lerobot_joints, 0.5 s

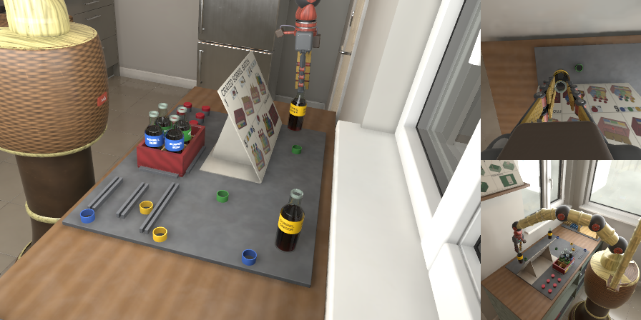R joints -12 51 21 50 -2 51 19, 826 169 222, 11 0 -99, -10 -100 -1, 25. Torso joints 411. Base. Camera 747 -1034 649, -7 84 -53, 99 14 9
{"j1.pos": -12.4, "j2.pos": 51.3, "j3.pos": 21.0, "j4.pos": 49.9, "j5.pos": -2.0, "j6.pos": 51.1, "j7.pos": 19.1, "grip.pos": 19, "t1.pos": 410.9, "forward.pos": 0.0, "left.pos": 0.0, "turn_left.pos": 0.0}

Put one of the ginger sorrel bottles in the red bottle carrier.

{"j1.pos": -10.9, "j2.pos": 32.7, "j3.pos": 24.6, "j4.pos": 64.5, "j5.pos": -1.8, "j6.pos": 52.0, "j7.pos": 17.5, "grip.pos": 1, "t1.pos": 411.1, "forward.pos": 0.0, "left.pos": 0.0, "turn_left.pos": 0.0}
